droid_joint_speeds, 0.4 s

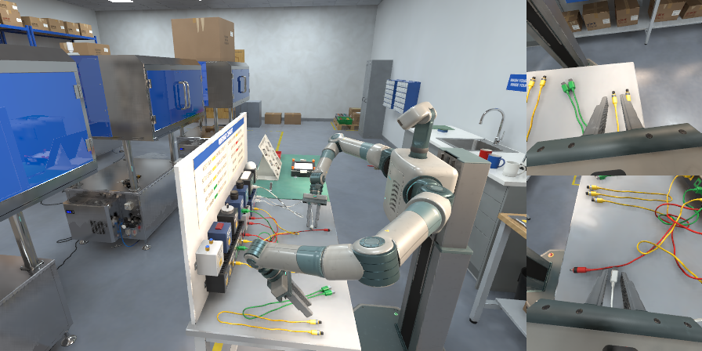R joints 93 64 -122 130 -96 30 -20, 446 -177 839, 9 61 -79, 99 -16 0, 30. L joints 91 56 -107 83 -68 107 -149, 485 446 889, -62 -4 -79, -7 100 0, 30. Torso joints 678. Base. Camera 541 1183 1623, 11 -93 -35, -99 -12 0

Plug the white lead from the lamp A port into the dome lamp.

[0.00, 0.00, 0.00, -0.01, 0.01, 0.00, -0.01, 1.00, 0.00, 0.00, 0.00, 0.00, 0.00, 0.00, 0.00, 0.77, 0.000, 0.000, 0.000, 0.000]
